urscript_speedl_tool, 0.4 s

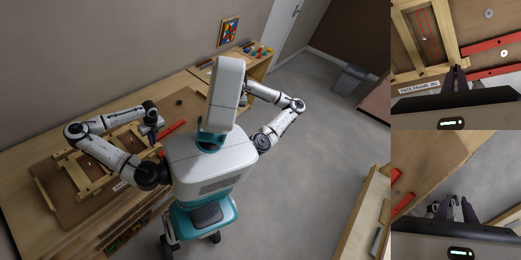R 287 828 821, 0 100 0, 100 0 -6, 35. L -141 898 654, 0 100 0, 77 0 63, 9. Base. Camera 984, 8 76 65, 99 -11 0

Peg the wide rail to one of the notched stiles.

speedl(in_tool([0.000, 0.000, 0.000, 0.00, 0.00, 0.00]), a=5) # right
rq_move(185) # right
speedl(in_tool([-0.001, 0.001, 0.015, 0.00, 0.00, 0.00]), a=5) # left
rq_move(255) # left
set_base([0.000, 0.000, 0.000])
